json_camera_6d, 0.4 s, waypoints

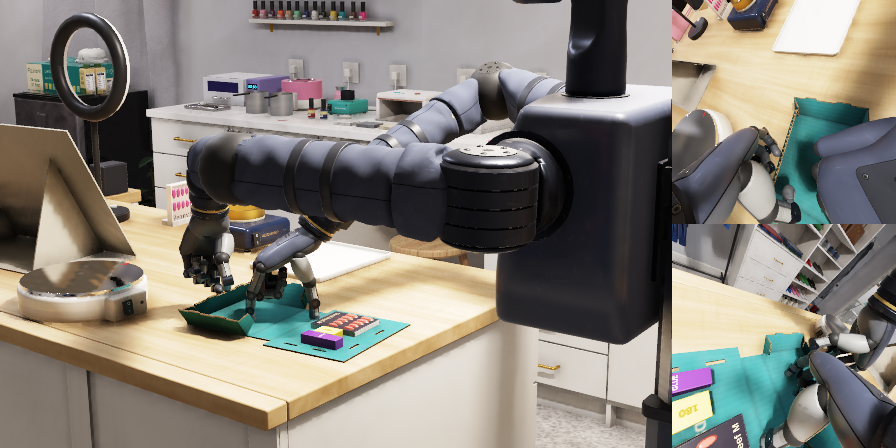R -86 139 1698, 0 97 23, -99 3 -12, 58, tips 15 -5 124, 14 92 126, 6 43 73, -10 41 64, -22 40 58. L -177 113 1720, 14 98 -14, 29 -18 -94, 27, tips 16 -18 107, 16 -76 106, 6 -44 74, -10 -40 66, -21 -39 60. Base. Camera 538, -2 -97 -23
{"right": {"position": [-0.086, 0.139, 1.698], "rotation": [0.124, 0.226, -0.966, -0.992, 0.026, -0.122], "gripper": 0.058, "thumb": [0.015, -0.005, 0.124], "index": [0.014, 0.092, 0.126], "middle": [0.006, 0.043, 0.073], "ring": [-0.010, 0.041, 0.064], "little": [-0.022, 0.040, 0.058]}, "left": {"position": [-0.177, 0.113, 1.720], "rotation": [0.946, -0.085, 0.313, 0.294, -0.179, -0.939], "gripper": 0.027, "thumb": [0.016, -0.018, 0.107], "index": [0.016, -0.076, 0.106], "middle": [0.006, -0.044, 0.074], "ring": [-0.010, -0.040, 0.066], "little": [-0.021, -0.039, 0.060]}, "base": [0.000, 0.000, 0.000]}

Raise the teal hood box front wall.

{"right": {"position": [-0.082, 0.163, 1.707], "rotation": [0.121, 0.226, -0.967, -0.992, 0.056, -0.111], "gripper": 0.054, "thumb": [0.015, -0.001, 0.125], "index": [0.015, 0.094, 0.126], "middle": [0.006, 0.043, 0.073], "ring": [-0.010, 0.041, 0.064], "little": [-0.021, 0.040, 0.058]}, "left": {"position": [-0.177, 0.116, 1.721], "rotation": [0.949, -0.090, 0.303, 0.282, -0.191, -0.940], "gripper": 0.025, "thumb": [0.016, -0.018, 0.107], "index": [0.017, -0.071, 0.106], "middle": [0.006, -0.044, 0.074], "ring": [-0.010, -0.040, 0.066], "little": [-0.021, -0.039, 0.059]}, "base": [0.000, 0.000, -0.001]}
